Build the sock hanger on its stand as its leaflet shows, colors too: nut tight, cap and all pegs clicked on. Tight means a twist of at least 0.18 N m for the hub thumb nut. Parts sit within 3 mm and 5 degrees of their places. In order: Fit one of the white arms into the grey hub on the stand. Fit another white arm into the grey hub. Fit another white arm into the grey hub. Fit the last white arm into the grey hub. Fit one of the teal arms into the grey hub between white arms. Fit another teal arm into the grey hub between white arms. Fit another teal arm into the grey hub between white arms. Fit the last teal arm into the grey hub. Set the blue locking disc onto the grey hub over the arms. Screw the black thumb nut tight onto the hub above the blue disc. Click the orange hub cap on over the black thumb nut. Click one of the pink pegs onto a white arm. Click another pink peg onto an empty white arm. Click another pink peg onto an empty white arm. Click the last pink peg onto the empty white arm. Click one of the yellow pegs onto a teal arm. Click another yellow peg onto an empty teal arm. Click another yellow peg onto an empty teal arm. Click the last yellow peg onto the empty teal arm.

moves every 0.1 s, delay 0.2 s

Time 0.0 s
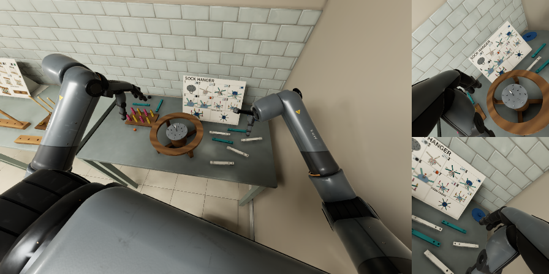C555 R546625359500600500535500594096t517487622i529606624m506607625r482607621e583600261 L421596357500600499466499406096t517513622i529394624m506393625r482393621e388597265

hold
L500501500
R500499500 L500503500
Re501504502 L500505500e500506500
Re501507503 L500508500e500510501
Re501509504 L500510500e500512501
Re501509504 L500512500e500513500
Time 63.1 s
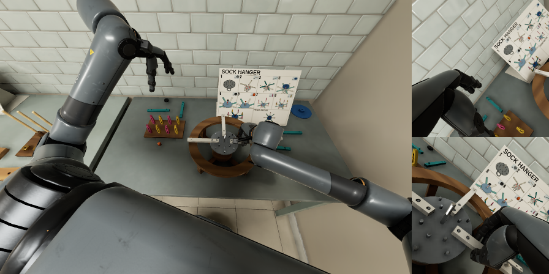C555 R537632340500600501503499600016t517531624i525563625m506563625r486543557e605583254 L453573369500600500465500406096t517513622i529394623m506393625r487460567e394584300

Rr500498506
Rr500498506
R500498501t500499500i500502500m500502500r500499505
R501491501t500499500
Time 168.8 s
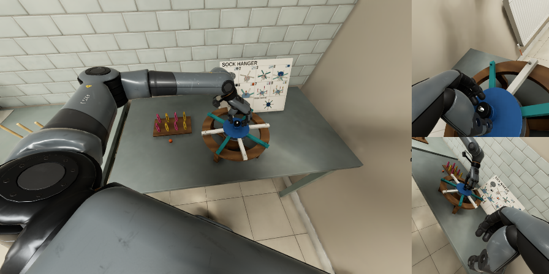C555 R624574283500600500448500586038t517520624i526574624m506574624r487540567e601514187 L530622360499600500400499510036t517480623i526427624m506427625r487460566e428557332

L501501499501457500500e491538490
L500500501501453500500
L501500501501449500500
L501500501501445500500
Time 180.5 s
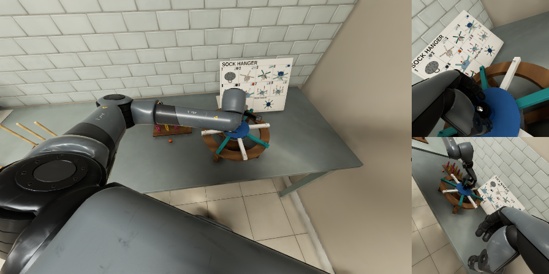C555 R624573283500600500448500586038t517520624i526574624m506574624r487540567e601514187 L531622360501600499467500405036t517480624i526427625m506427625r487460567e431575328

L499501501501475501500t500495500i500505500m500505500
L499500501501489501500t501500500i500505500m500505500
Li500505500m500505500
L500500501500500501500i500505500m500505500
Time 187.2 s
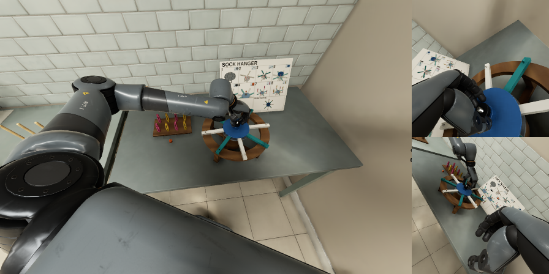C555 R624574283500600500448500586038t517520624i526574624m506574624r487540567e601514186 L531622360500600500412500453027t517477624i525433624m506435625r487460567e422561329

Li500504500m500500499
L500500498i500504500m500499499
Lt500498500i500499500m500502499
Lt501486497i500505498m500509497r500500499
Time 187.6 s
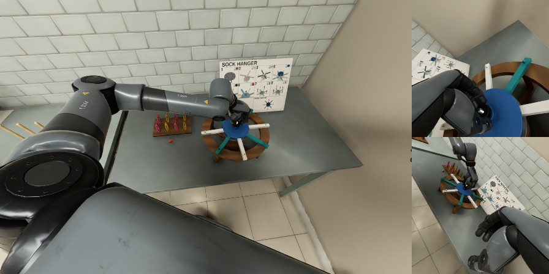C555 R624574283500600500448500586038t517520624i526574624m506574624r487540567e601514186 L531622360500600500412500453025t517478624i525437625m506437625r487460567e422561329

Lt502473493i499511496m500514495r500500497
Lt503474492i499512496m500514494
Lt503476493m500513495r500500497
Lr500500497
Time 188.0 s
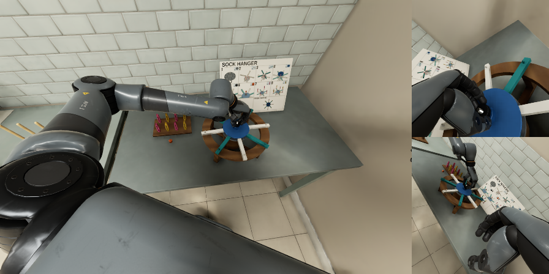C555 R624574283500600500448500586038t517520624i526574624m506574624r487540567e601514186 L531623360500600500412500453021t516476623i525438624m506438624r487460565e422561329

Lr500500497
Lr500500497
L501499500
Lr500499497
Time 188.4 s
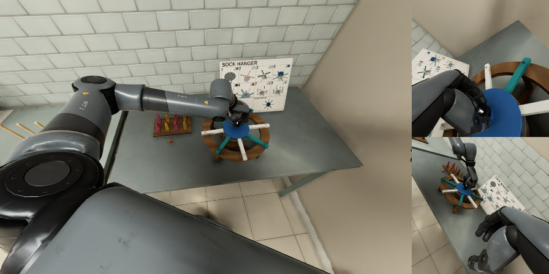C555 R624574283500600500448500586038t517520624i526574624m506574624r487540567e601514186 L531622360500600500412500453020t516475623i525438624m506438625r487460561e422561329

hold
Lr500499498
L501499499i499510497r500499499
Lr500499499
L502499498t504473491i499512496m500515493r500499499
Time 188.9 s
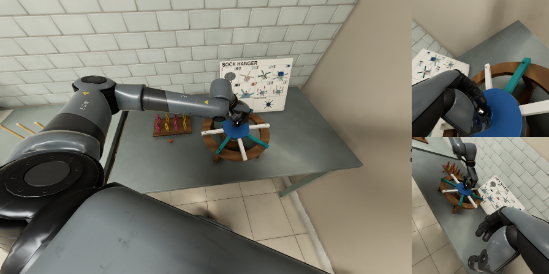C555 R624574283500600500448500586038t517520624i526574624m506574624r487540567e601514186 L531622360500600501412500453020t516476623i525439624m506438625r487458557e422561329

Lt504470489i499513495m500516492
Lt505467487i499515494m500518491
R501500499
hold
Lt503475492i499511496m500514494
Lt501491498i500504499m500505498
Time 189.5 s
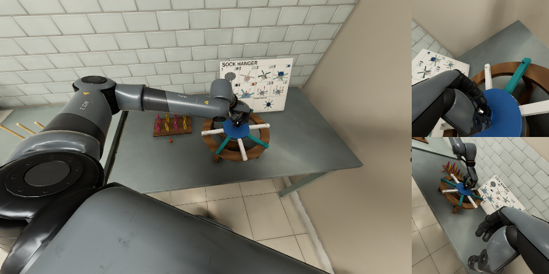C555 R624574283500600500448500586038t517520624i526574624m506574624r487540567e601514186 L531622359500600501412500453020t516475623i525439624m506439625r486457556e422561329

Lt500501500i500499500m500499500
R500500499 Lt500501500
Lt500501500i500498500m500498500
Lt500501500i500497500m500498500
R500500500 L500500499t501503499i501493500m500493499r500501502
Lt501504499i501492500m500490499r500501505
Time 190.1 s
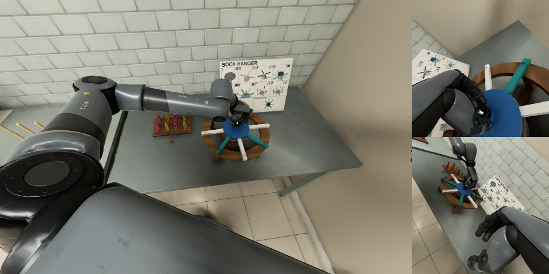C555 R624574283500600500448500586038t517520624i526574624m506574624r487540567e601513186 L532622359500600501412501453025t516479623i525438624m506436625r486457556e422561329

Lt501502500i501493500m500493500r500502506
Lt500499501r500501506
L500499500t500496501i500502501m500503501r500501506
L504494497500498500500t500494500m500505500
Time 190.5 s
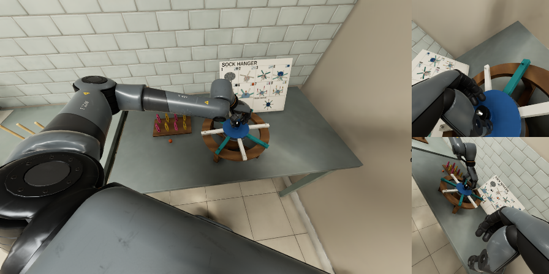C555 R624574283500600500448500586038t517520624i526574624m506574624r487540567e601514186 L532622359500600500412500453037t517483623i526429624m506427624r487459561e422561329

L510489492500494500500t500494500i500504500
L522490483500487499500t500492499i500503499m500503499r500500499
L534495475501481499500t501486497i500506498m500506498r500500497
L540501470502478499500t500499500i500499500m500500501r500500501e543520504
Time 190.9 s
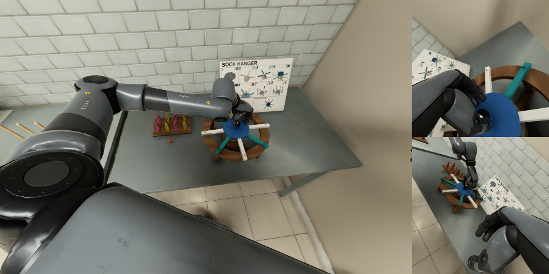C555 R624574283500600500448500586038t517520624i526574624m506574624r487540567e601514186 L534620357500600500414500450029t517477624i526431625m506431625r487460567e424561330

L540505471502478499500t500504501i500498501m500498501r500500501e548518502
L530509478501483499500
L519511485501489499500
L509508492501495499500
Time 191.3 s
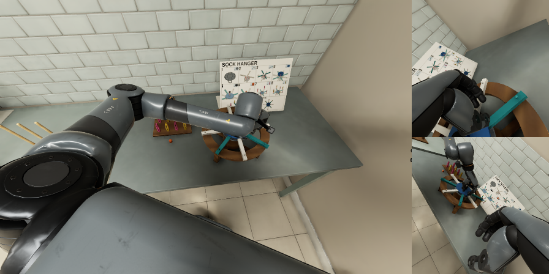C555 R624574283500600500448500586038t517520624i526574624m506574624r487540567e601514186 L549620346502600502433503426022t517472623i525432624m506433625r487460566e440569331

hold
L499500500500500500500
hold
L500501500
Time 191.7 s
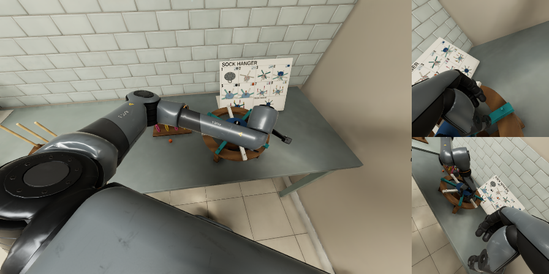C555 R624574283500600500448500586038t517520624i526574624m506574624r487540567e601514186 L555623342503600504441504419026t517474623i525432625m506432625r487460566e448573330

L498508499500502500500
L496514499500503500500
L496515499500502500500
L498513500
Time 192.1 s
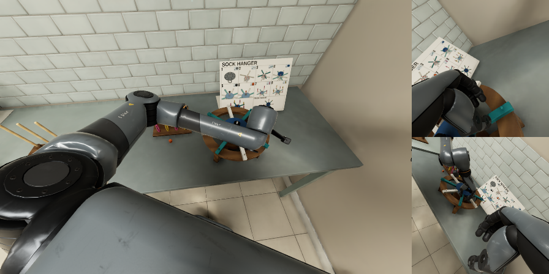C555 R624574283500600500448500586038t517520624i526574624m506574624r487540567e600514186 L554624342502600503440504420026t517474623i525432625m506432625r487460566e447573330

L500510500
L501506500
L503502503500496500500
L504500507500492500500
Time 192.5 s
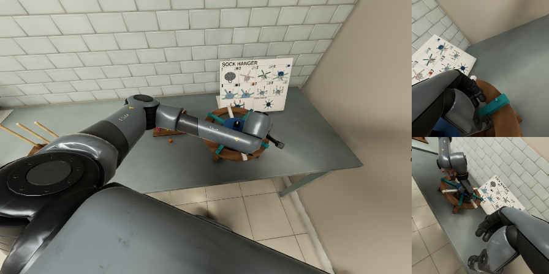C555 R624574283500600500448500586038t517520624i526574624m506574624r487540567e601514186 L554630342502600503439504421026t517474623i525432625m506432625r487460566e446576329

L505500509500490500500
L505500509500490500500
L505500508500490500500
L505500508500491500500e512499499
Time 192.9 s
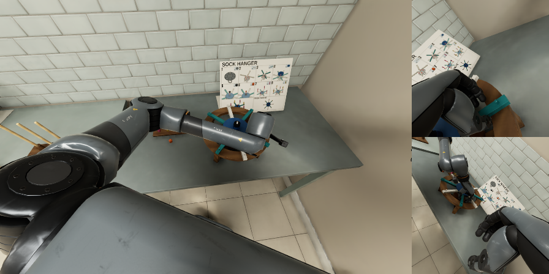C555 R624574283500600500448500586038t517520624i526574624m506574624r487540567e601514186 L555630344502600503447504415026t517474623i525432625m506432625r487460566e450577328

L503500505500494500500t500499500
L501500502
hold
Lt500498500
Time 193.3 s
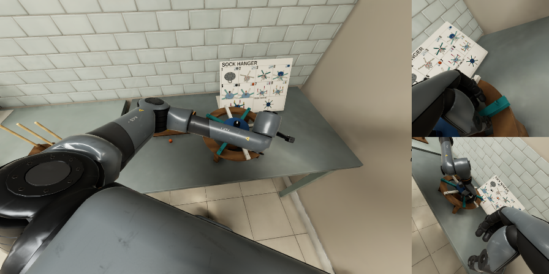C555 R624574283500600500448500586038t517520624i526574624m506574624r487540567e601514186 L557631347501600503458504409027t517475624i525432625m506432625r487460566e454577328

hold
L498500497500503500500
L497500494500507500500
L496500493500508500500
L495499494500508500500t500501500
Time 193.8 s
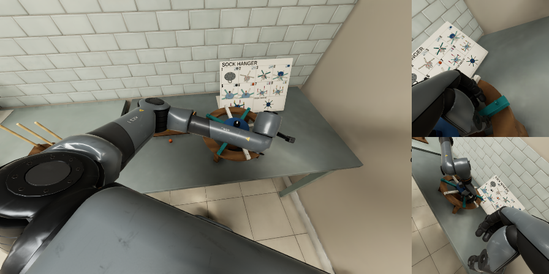C555 R624574283500600500448500586038t517520624i526574624m506574624r487540567e600514186 L557631347502600503457504410026t517474624i525432625m506432625r487460566e454577328

L495500493500508500500
L496500493500507500500
L498500496500504500500
L499500499
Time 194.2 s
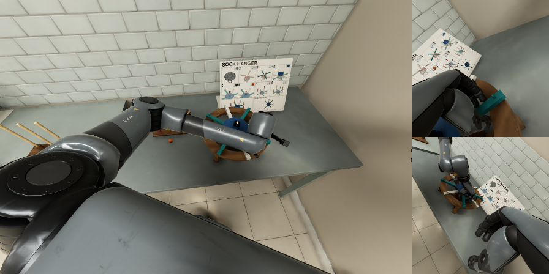C555 R624574283500600500448500586038t517520624i526574624m506574624r487540567e601514186 L555630344502600503446504416026t517474624i525432625m506432625r487460566e450577328

hold
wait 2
L499500498500502500500
L498500497500504500500
L498500498
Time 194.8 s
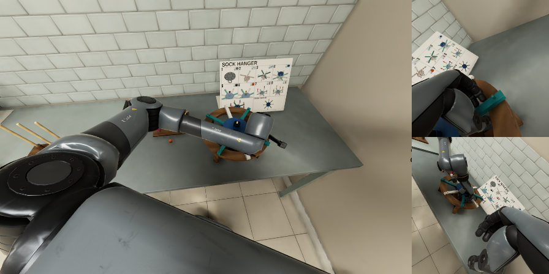C555 R624574283500600500448500586038t517520624i526574624m506574624r487540567e601514186 L554631343502600503443504418026t517475624i525432625m506432625r487460566e448577328

hold
hold
L499500499500501500500
L498500498500502500500
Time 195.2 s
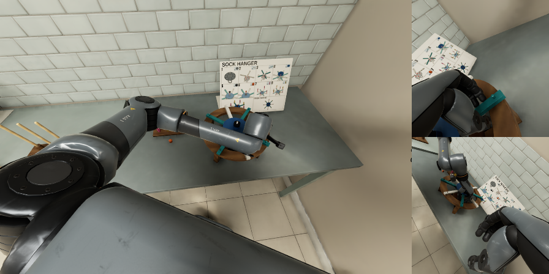C555 R624574283500600500448500586038t517520624i526574624m506574624r487540567e601514186 L554631342502600503440504420027t517475624i525431625m506432625r487460566e447577328

hold
hold
Li500501499
hold
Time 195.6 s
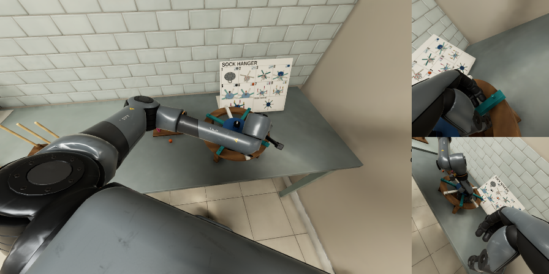C555 R624574283500600500448500586038t517520624i526574624m506574624r487540567e601514186 L554631341502600503439504421027t517475624i525431625m506432625r487460566e446576329

hold
L500499500500501500500
L499499499i500500501
hold
hold
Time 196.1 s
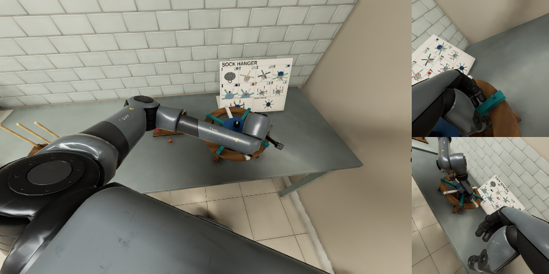C555 R624574283500600500448500586038t517520624i526574624m506574624r487540567e601514186 L554630341502600503438504422026t517475624i525432624m506432625r487460566e446576329

hold
L502500503500497500500
L504500506500493500500
L505500506500492500500e510499500
L505500505500493500500
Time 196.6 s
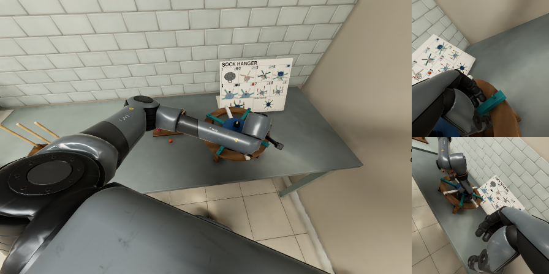C555 R624574283500600500448500586038t517520624i526574624m506574624r487540567e601514186 L554631342502600503439504421026t517475624i525432625m506432625r487460566e447577328

L503500504500496500500
L501500501500498500500
hold
hold
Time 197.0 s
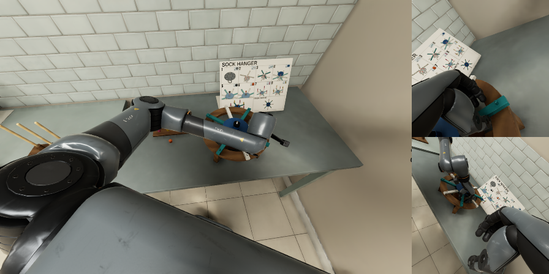C555 R624574283500600500448500586038t517520624i526574624m506574624r487540567e600514186 L555631344502600503447504415026t517475624i525432625m506432625r487460566e450577328

L498498499500502500500
L497496497500504500500t500502500i500498500m500498500
L498489498500504500500t500505500i500495500m500495500
L497482500
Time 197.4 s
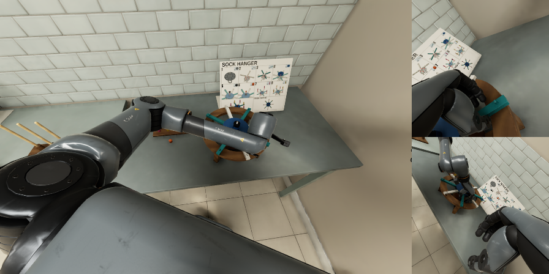C555 R624574283500600500448500586038t517520624i526574624m506574624r487540567e601514186 L555630344502600503447504415026t517475624i525432625m506432625r487460566e450577328

L491474506500505500500
L484470511499510500500
L473472518499517501500e463474506
L464478524499522501500e455470503
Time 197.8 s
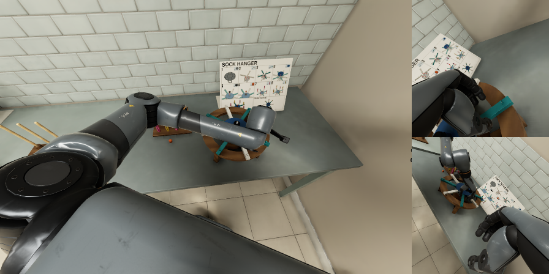C555 R624574283500600500448500586038t517520624i526574624m506574624r487540567e600514186 L553623344502600503442504419036t516480624i526427625m506427625r487460566e446573330

L463486525499522501500e456475498
L467495523498520501500
L475502518499516501500
L483505512499511501500
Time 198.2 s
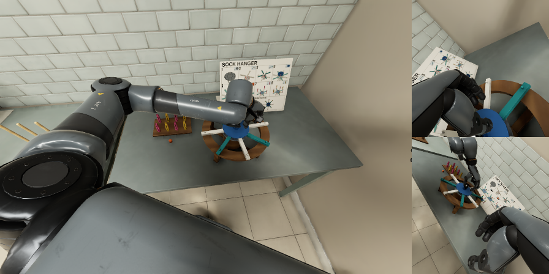C555 R624574283500600500448500586038t517520624i526574624m506574624r487540567e601514186 L540613353501600502421502439036t516480624i526427625m506427625r487460566e429562331

L492504506
L497501502500501500500
hold
L500500500
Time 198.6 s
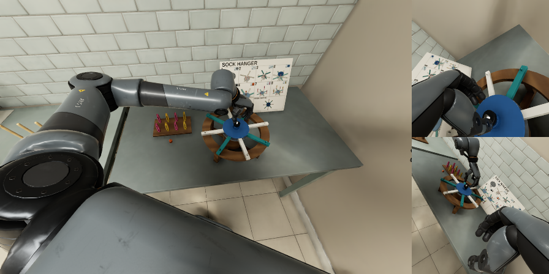C555 R624574283500600500448500586038t517520624i526574624m506574624r487540567e601514186 L532615359500600500412500453036t516480624i526427625m506427625r487460566e422559329

L500502500
L500509500
L500515500
L499515500
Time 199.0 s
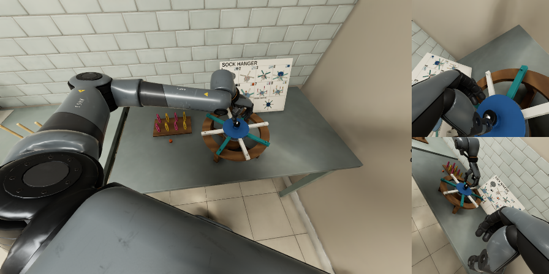C555 R624574283500600500448500586038t517520624i526574624m506574624r487540567e601514186 L532615359500600500412500453036t516480624i526427625m506427625r487460566e421559329

L499512500
L500508500
L501505500
hold
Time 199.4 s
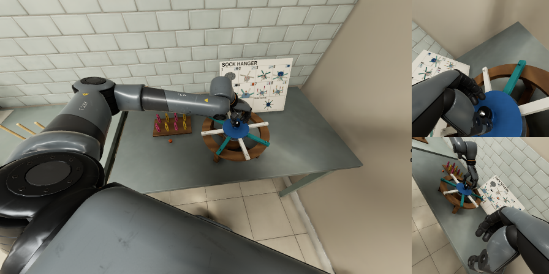C555 R624574283500600500448500586038t517520624i526574624m506574624r487540567e601514186 L531621359500600500412500453036t516480624i526427625m506427625r487460566e422562329

hold
hold
L498500500
L497500501t500495500i500504500m500504500
Lt500493500i499506500m500506500
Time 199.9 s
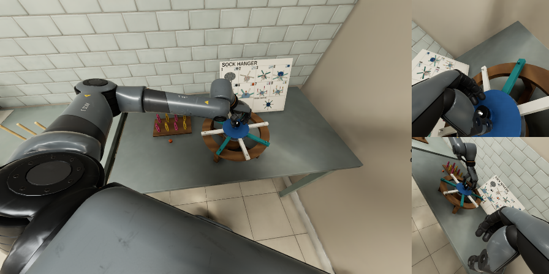C555 R624574283500600500448500586038t517520624i526574624m506574624r487540567e601514186 L532622359500600500412500453036t516480624i526427625m506427625r487460566e422563329

Lt500493500i499507500m500506500
Lt500499500i499507500m500506500
Li499507500m500506500
Li499507499m500501499
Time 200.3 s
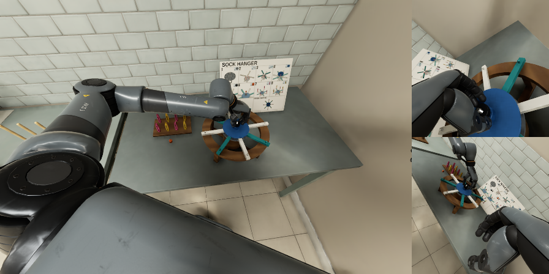C555 R624574283500600500448500586038t517520624i526574624m506574624r487540567e601514186 L531622359500600500412500453026t516476624i525433625m506432625r487460566e421563329

Lt501491498i500504498m500503498
L499501500t502477494i499508497m500508496r500500498
Lt503473492i499510496m500511496r500500497
Li499511496m500511496r500500497
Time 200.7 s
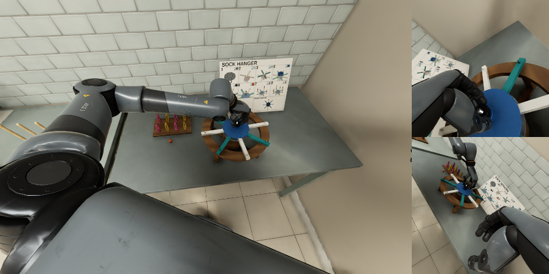C555 R624574283500600500448500586038t517520624i526574624m506574624r487540567e600514186 L531622359500600500412500453023t516476624i525438625m506435624r487460566e421563329

Li499512496m500512496r500500497
Lt503475492r500500497
Lt503474491i499512496m500512495r500500497
Lt503473491r500500497
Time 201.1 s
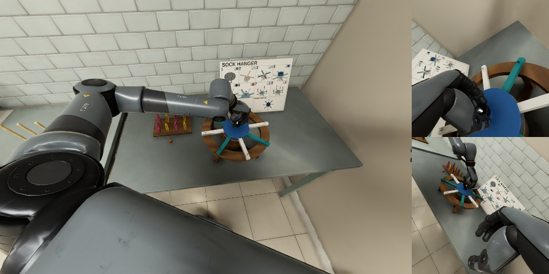C555 R624574283500600500448500586038t517520624i526574624m506574624r487540567e601514187 L531623360500600500412500453020t516474624i525438624m506435624r487460563e421563329

Li499513496m500513495
Lt503473490r500499498
Lt504472490i499514495r500499498
L500502500t504471489m500514494
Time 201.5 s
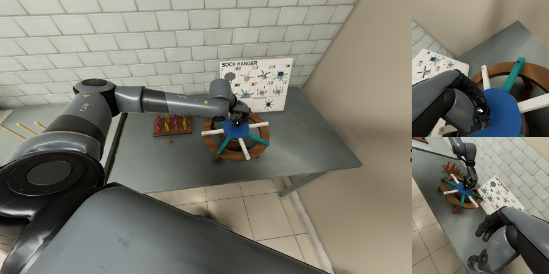C555 R624574283500600500448500586038t517520624i526574624m506574624r487540567e601514187 L531622360500600500412500453020t516473624i525438625m506435624r487459559e421563329

L500506500t504469488i499515494m500515493r500499499
L499509500500509500500t504467487i499516494m500516493
L499510500499526501500r500498499
L498511500499537502500
L499510500499540501500
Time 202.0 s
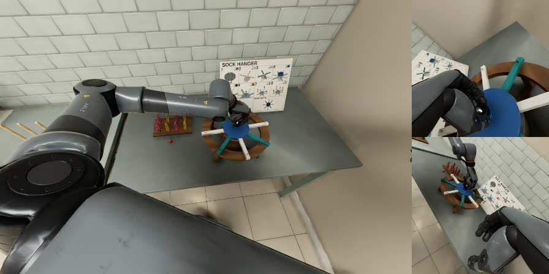C555 R624574283500600500448500586038t517520624i526574624m506574624r487540567e601514187 L531623360501600501409501458019t516473623i525439624m506436624r487458557e422563329

L500510501499540501500
L500509501500543501500e527519504
L500509501500550500500
L501507501499552500500t501481494i499509497m500508497
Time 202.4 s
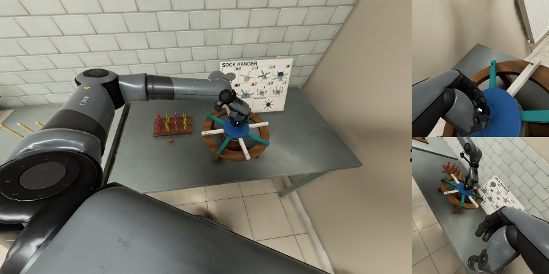C554 R624574283500600500448500586038t517520624i526574624m506574624r487540567e601514187 L531623360500600501401500513019t517473623i525439624m506436624r486457556e427558332

R502501502 L502501500499549501500t500498500i500501500m500501500
L503498499499538501500t499501500i500499500m500499500
L503498499499519500500t499501500i500498500m500498500
L501499500500498500500t499500499i500498500m500497500
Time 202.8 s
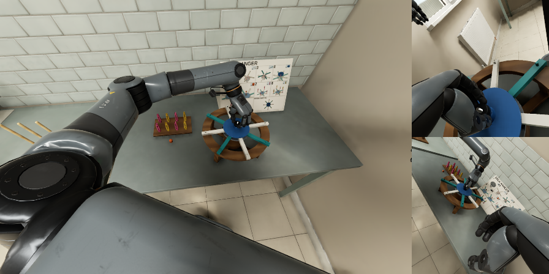C555 R624574283500600500448500586038t517520624i526574624m506574624r487540567e601514187 L531623359500600501435500576020t518475624i525439624m506436624r486457556e445563333

L499498500500479500500t499500499i500497500m500497500
R498499500 L498499501500464500500t499504500i501490500m500493501r500501503e461497499
L498500501500453500500r500503506
L499500500500449500500t499502500r500503506
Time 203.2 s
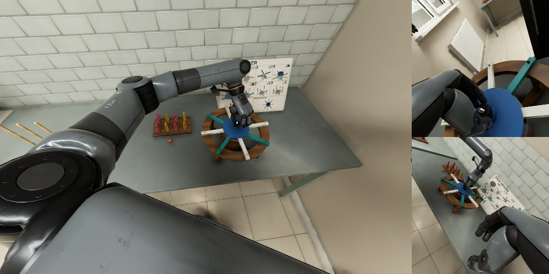C555 R624574283500600500448500586038t517520624i526574624m506574624r487540567e600513186 L530622359500600500437500578027t517478623i525436625m506434624r486457556e445563333

L499500498500452499500t500499500m500498500r500501506
L500500498500457499500r500500505
L500500498500459499500
L501500499500459499500e485510493
